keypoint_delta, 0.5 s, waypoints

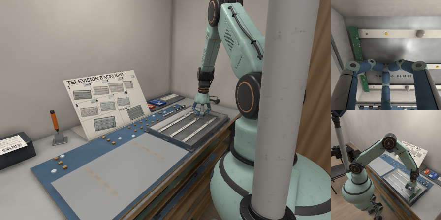R 218 416 940, 0 100 0, -93 0 -36, 11, tips 0 -13 132, 12 7 132, -12 6 132. Base. Camera 440, 1 37 93, 100 -1 0

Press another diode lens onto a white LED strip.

R499514500490499496511499504t500505496i492496494m507496495 B500500500
